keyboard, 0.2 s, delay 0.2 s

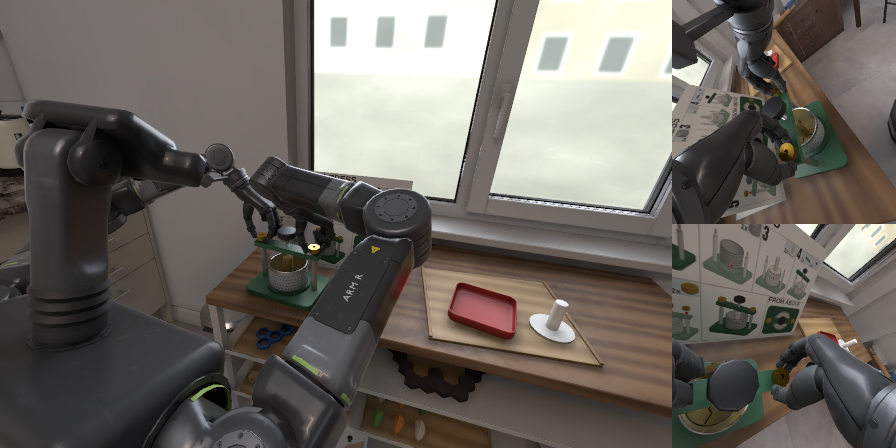R -44 385 675, 0 100 0, 86 0 51, 25, tips 15 26 124, 24 67 126, 7 66 126, -10 40 66, -21 39 59. L -188 386 737, 0 100 0, -98 0 20, 25, tips 15 -26 125, 24 -67 126, 6 -66 126, -10 -40 66, -21 -39 60. Base. Camera 539, 1 43 90, 100 -3 0

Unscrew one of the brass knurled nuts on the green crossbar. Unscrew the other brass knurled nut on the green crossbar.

R> s1 q20 x20 thumb 1 13 -6 index -1 -7 -2 middle 0 -7 -3 ring 0 0 -1 little 0 -1 -1 L> s1 q21 x19 thumb 1 -9 -5 index -1 5 -2 middle 0 5 -2 ring 0 0 -1 little 1 0 -1
